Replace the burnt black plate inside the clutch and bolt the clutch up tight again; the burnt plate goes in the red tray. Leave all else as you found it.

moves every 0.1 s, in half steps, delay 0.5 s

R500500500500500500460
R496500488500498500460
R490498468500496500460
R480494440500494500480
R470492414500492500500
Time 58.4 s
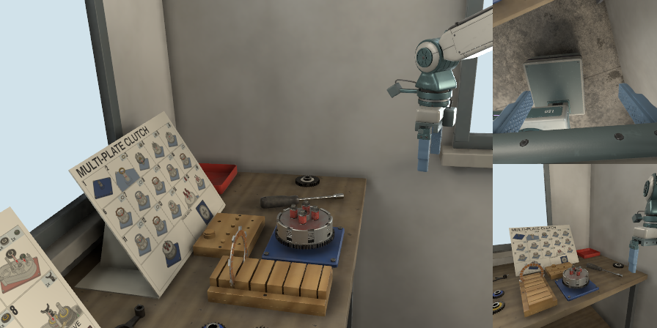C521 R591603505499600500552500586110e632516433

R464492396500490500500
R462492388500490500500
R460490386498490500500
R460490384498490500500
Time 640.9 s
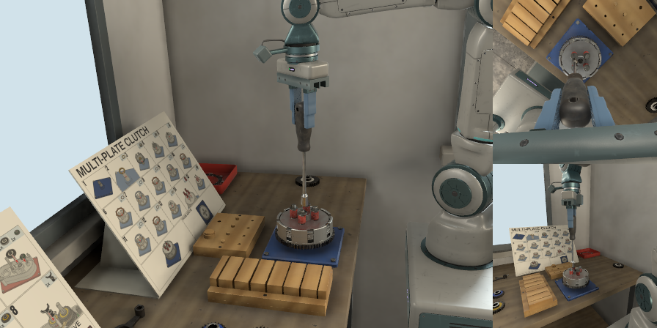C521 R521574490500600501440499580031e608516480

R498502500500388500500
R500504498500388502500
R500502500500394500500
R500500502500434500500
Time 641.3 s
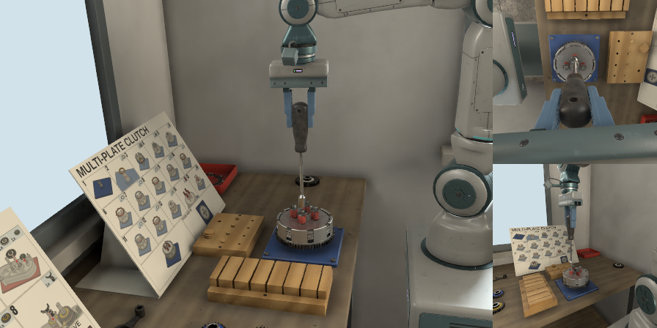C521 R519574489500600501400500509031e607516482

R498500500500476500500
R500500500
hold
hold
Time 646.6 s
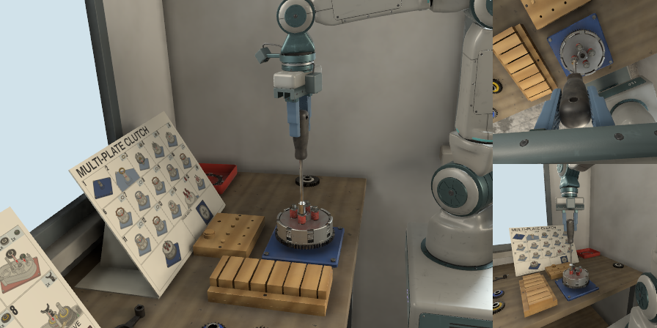C521 R519578489501600500562499579031e605516480

R500498500500540500500
R500498500500530500500
R500498500500520500500
R500498500500516500500
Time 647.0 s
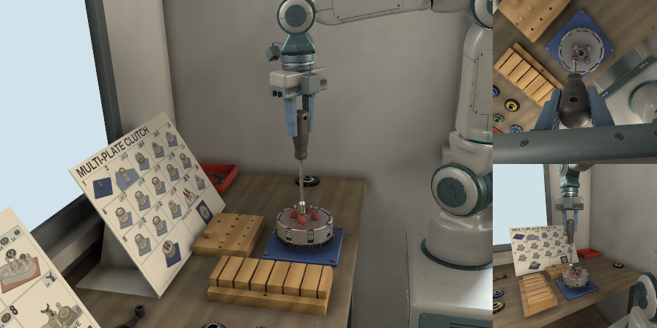C521 R519578489501600499583500556031e606516479

R500498500500516500500
R500498500500516500500
R502498500500516500500
R502498500500514500500
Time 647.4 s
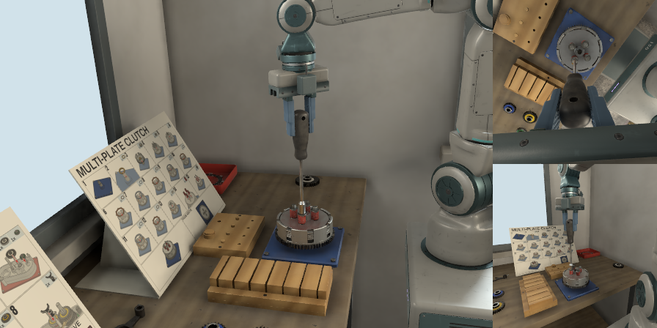C521 R519578489501600499594500535031e605516477

R500500500500498500500
hold
hold
R500498500
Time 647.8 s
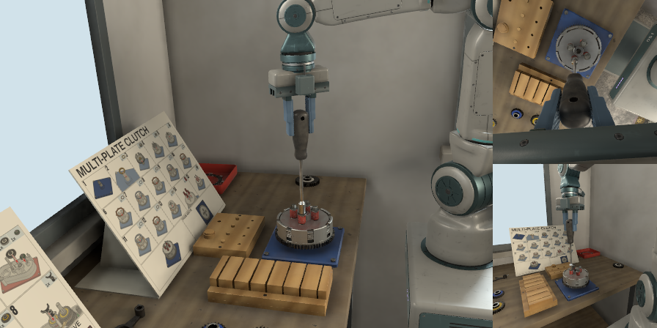C521 R519578489501600499597500523031e605516477

hold
hold
R500500500500506500500
R500500500500514500500
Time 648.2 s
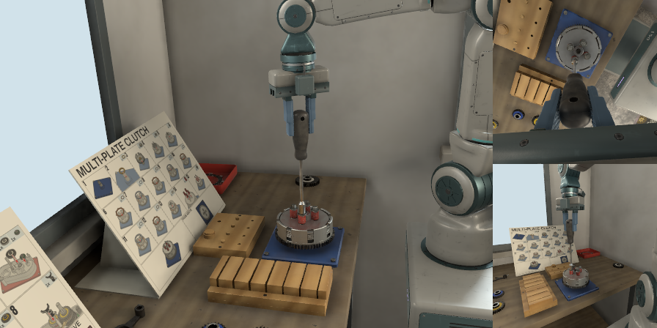C521 R519578489501600499597500524031e605516477

R500500500500518500500
R500498500500522500500
R502498500500522500500
R502498500500522500500
R500500500500498500500
hold
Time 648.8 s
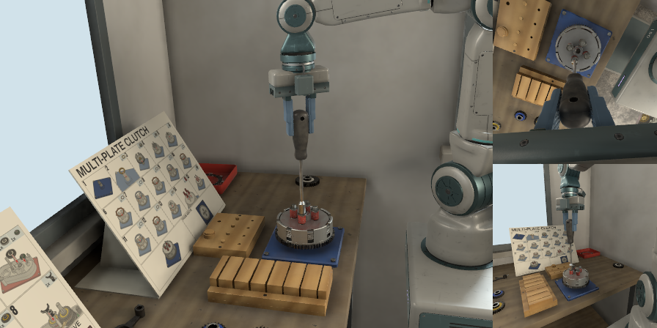C521 R519578489501600499598500520031e605516477

hold
hold
hold
R500498500502494500500
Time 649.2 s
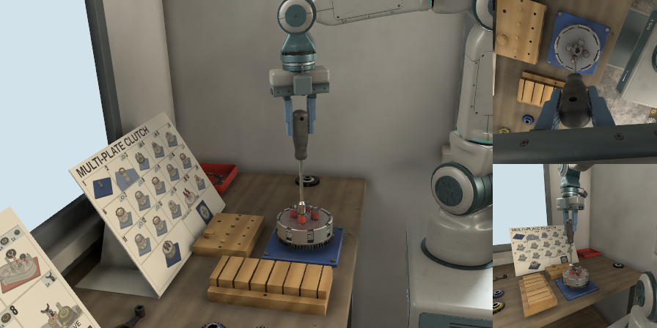C521 R519578488500600499600500510032e605516477

R500498500502488500500
R500494502500490500500
R500488502500496500500
R500486500
